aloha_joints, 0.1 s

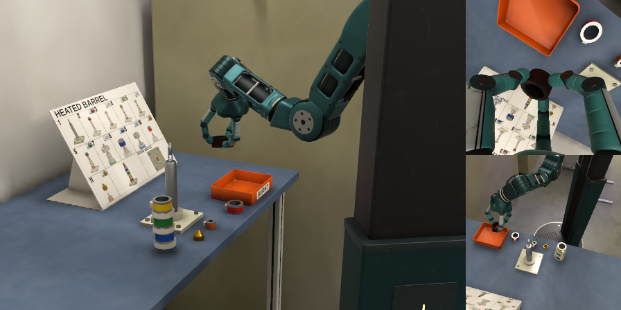R joints -43 22 91 -43 -84 -104, 505 281 182, 27 16 -95, -82 56 -14, 36, tips 0 -31 152, 15 8 148, -27 16 152. Torso joints 840. Base. Camera -1011 436 652, 94 -11 -32, -12 -99 0
[-0.753, 0.387, 1.584, -0.747, -1.474, -1.821, 0.24, 0.000, -0.031, 0.152, 0.015, 0.008, 0.148, -0.027, 0.016, 0.152, 0.840, 0.000, 0.000, 0.000]

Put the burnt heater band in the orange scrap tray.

[-0.674, 0.426, 1.351, -0.778, -1.394, -1.684, 0.14, 0.000, -0.019, 0.148, 0.013, 0.007, 0.147, -0.013, 0.006, 0.147, 0.840, 0.000, 0.000, 0.000]
